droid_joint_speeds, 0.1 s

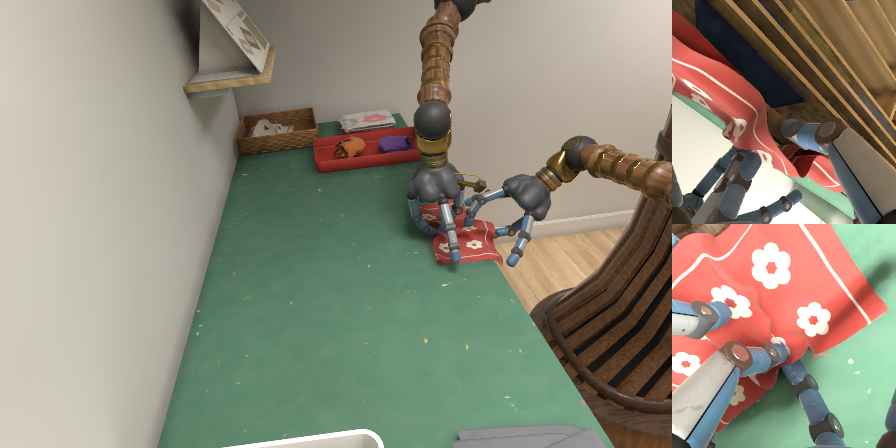R joints 18 68 -114 82 73 -66 70, 614 8 26, -5 1 -100, 100 3 -5, 0, tips 0 -9 178, 141 0 160, 1 10 177, -140 0 160. L joints 61 29 -140 105 -32 -79 90, 496 3 -4, 76 2 -65, -65 -1 -76, 42, tips 0 10 179, 139 0 161, 0 -52 179, -140 0 160. Torso joints 481. Base. Camera 867 926 644, 0 -85 -52, -99 7 -10

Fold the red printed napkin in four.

[0.00, 0.00, 0.00, 0.00, 0.00, 0.00, 0.00, 1.00, 0.000, 0.000, 0.000, 0.000, 0.000, 0.000, 0.000, 0.000, 0.000, 0.000, 0.000, 0.000, -0.01, 0.01, -0.01, -0.07, -0.15, 0.09, 0.13, 0.78, 0.000, 0.000, 0.000, 0.000, 0.000, 0.000, 0.000, 0.000, 0.000, 0.000, 0.000, 0.000, 0.000, 0.000, 0.000, 0.00]
